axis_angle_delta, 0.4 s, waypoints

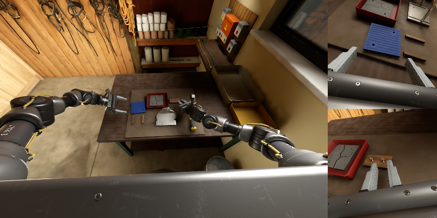R 636 -147 56, 83 33 -46, 37 -93 -1, 21. L 619 256 54, 10 -82 -57, -99 -12 0, 106. Base. Head -2 55. Camera 122 -3 718, 57 -2 -82, -4 -100 0

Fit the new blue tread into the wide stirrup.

right position: 0.1 0.0 -0.1; rotation: -0.13 -0.97 -0.19 0.4
left position: 0.0 -0.2 -0.3; rotation: -0.55 0.32 -0.77 0.3
base: 0.0 0.0 0.0
